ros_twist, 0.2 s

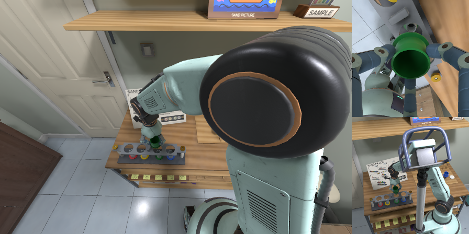R 342 317 235, 0 0 -100, 48 -88 0, 47, tips 0 -31 146, 28 16 146, -28 16 146. Base. Head 0 50. Camera 45 210 768, 64 0 -76, 0 -100 0

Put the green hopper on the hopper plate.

twist: {linear: {x: 0.004, y: 0.000, z: -0.049}, angular: {x: 0.00, y: 0.05, z: 0.00}}
gripper: {position: 0.032}
thumb: {thumb_x: 0.000, thumb_y: 0.000, thumb_z: 0.000}
index: {index_x: 0.000, index_y: 0.000, index_z: 0.000}
middle: {middle_x: 0.000, middle_y: 0.000, middle_z: 0.000}
cmd_vel: {linear: {x: 0.000, y: 0.000}, angular: {z: 0.00}}
head: {pan: 0.00, tilt: 0.00}
